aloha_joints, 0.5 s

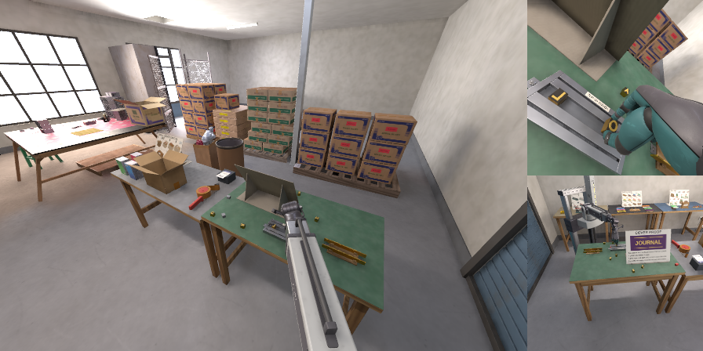R joints 14 89 52 -19 -63 38, 638 -182 63, -7 7 -100, 67 -73 -10, 4, tips 16 29 122, 16 64 122, 7 33 70, -8 29 65, -17 31 57. Torso joints 582. Base. Camera 41 146 786, 83 -23 -51, -27 -96 0
[0.237, 1.553, 0.052, -0.333, -1.108, 0.671, 0.05, 0.016, 0.029, 0.122, 0.016, 0.064, 0.122, 0.007, 0.033, 0.070, -0.008, 0.029, 0.065, -0.017, 0.031, 0.057, 0.582, 0.000, 0.000, 0.000]

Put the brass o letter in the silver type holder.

[0.240, 1.529, 0.053, -0.340, -1.087, 0.687, 0.00, 0.018, 0.046, 0.116, 0.018, 0.051, 0.119, 0.007, 0.033, 0.070, -0.008, 0.029, 0.064, -0.017, 0.031, 0.058, 0.582, 0.000, 0.000, 0.000]
